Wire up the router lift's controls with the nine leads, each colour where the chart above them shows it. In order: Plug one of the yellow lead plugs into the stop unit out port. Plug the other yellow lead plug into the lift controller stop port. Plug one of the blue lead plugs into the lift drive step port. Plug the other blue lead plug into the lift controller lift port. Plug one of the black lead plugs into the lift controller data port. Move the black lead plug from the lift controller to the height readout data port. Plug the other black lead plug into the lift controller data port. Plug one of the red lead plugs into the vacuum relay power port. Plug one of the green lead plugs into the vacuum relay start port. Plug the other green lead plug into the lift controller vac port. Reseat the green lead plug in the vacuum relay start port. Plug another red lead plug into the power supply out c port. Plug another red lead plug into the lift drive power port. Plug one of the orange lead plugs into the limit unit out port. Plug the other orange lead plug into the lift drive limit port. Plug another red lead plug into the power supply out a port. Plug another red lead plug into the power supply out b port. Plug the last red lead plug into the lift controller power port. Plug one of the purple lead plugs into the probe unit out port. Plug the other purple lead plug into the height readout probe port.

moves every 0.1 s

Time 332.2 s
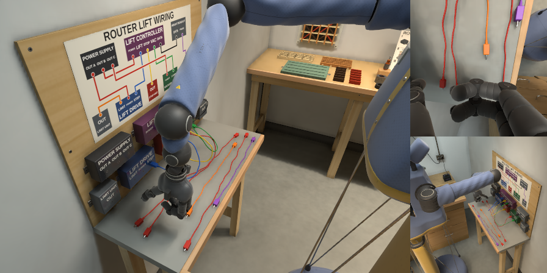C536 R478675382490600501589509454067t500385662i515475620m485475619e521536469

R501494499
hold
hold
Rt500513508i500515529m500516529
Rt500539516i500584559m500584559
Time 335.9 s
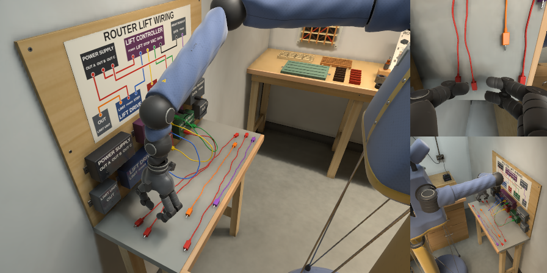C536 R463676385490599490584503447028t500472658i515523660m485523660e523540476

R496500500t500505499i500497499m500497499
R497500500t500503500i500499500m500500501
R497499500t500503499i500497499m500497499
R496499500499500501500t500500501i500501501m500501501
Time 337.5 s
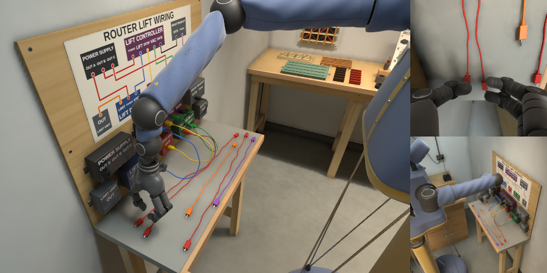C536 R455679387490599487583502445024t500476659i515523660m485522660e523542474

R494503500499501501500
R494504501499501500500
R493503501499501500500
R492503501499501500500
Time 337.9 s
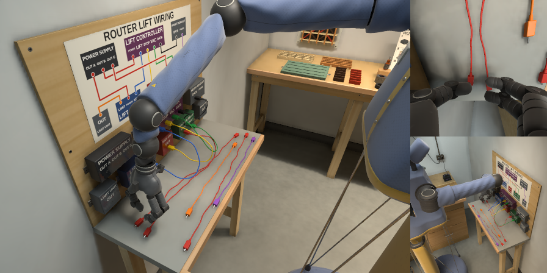C536 R452681387489598486583501444024t500476659i515523660m485522660e523545474

R492504501498501501500
R493507500498501501500
R494508501
R497509499499501500500
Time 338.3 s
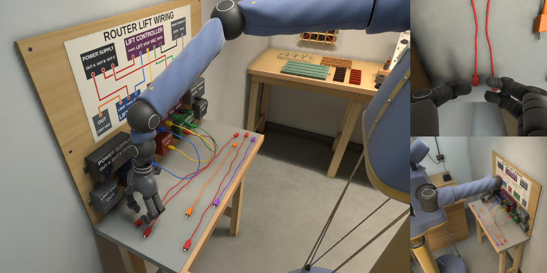C536 R449684388488598483582500443024t500476659i515523660m485522660e523548474

R499507499
R500504499
hold
hold
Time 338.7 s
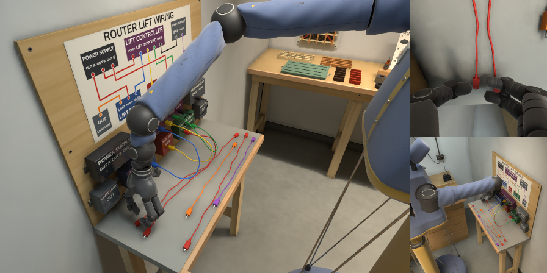C536 R448686388488598483582500442024t500476659i515523660m485522660e524550474

hold
hold
R501504500
R501510500
R500513500
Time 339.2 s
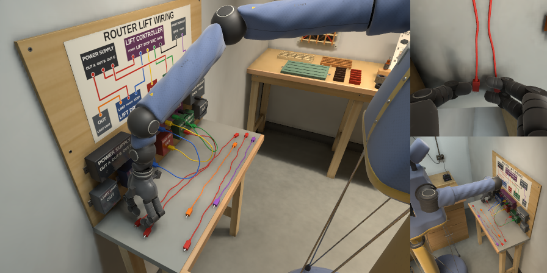C536 R449689388488598483582500442024t500476659i515523660m485522660e524551474

R499512500
R498510501
R499507501
R499503500
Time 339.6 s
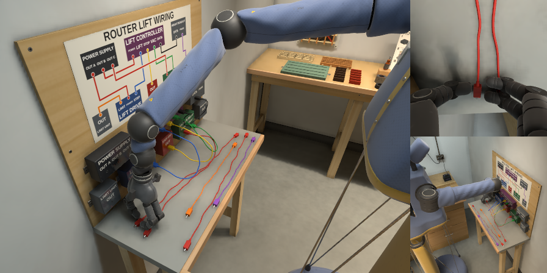C536 R448693389488598483582499442024t500476659i515523660m485522659e524554472

hold
hold
R501501499
R501501499501499501500m500502501
hold
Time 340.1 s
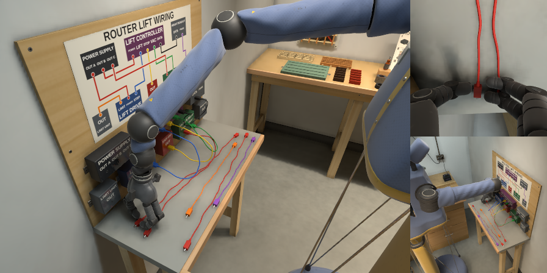C536 R448693389488598483582499443024t500476659i515523660m485521659e524554472

Rm500502502
hold
hold
Rm500503502
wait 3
Rm500503502
hold
Rt500502500i500498501m500501502
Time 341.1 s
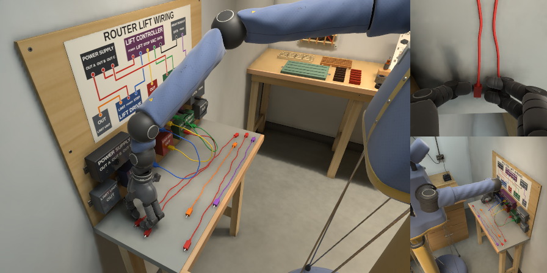C536 R448693389488598482582500443024t500476659i515523660m485522660e524554472

Rt500505500i500495500m500496501
Rt500505500m500495500
Rt500504500i500495500m500495500
Rt500503500i500495500m500495500
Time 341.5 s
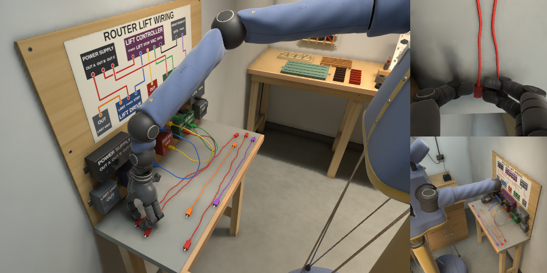C536 R448693389488598483582500443015t500481659i515518660m485517660e524554472

Rt500503500i500495500m500495500
R500500500t500498500i500495500m500499500
Ri500495500m500501500
Ri500495500
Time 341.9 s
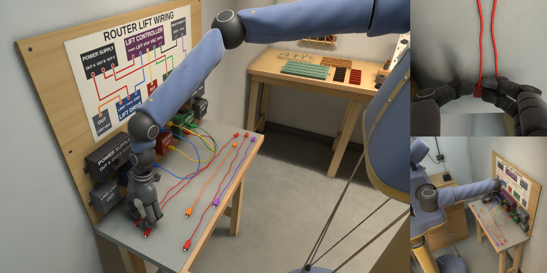C536 R448693389488598483582500443012t500480659i515513660m485516660e524554472

Ri500495500
Ri500495500
Ri500495500
Ri500495500
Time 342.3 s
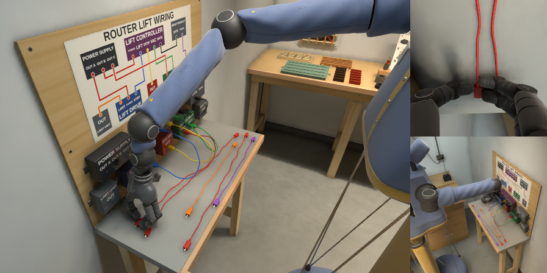C536 R448693389488598483582500443011t500479659i515508661m485516660e524554472

Rt500503499i500499499m500499500
Rt500514493i500491494m500491495
Rt500523486i500484489m500483491
Rt500526483i500480486m500479488
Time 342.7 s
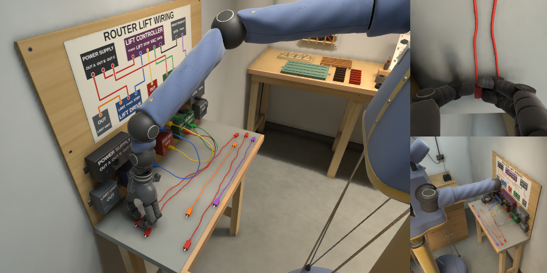C536 R448693389488598483582500443006t500482658i515507660m485516659e524554472

Ri500479486m500479488
Rt500526482m500479488
R501500499i500478485
hold
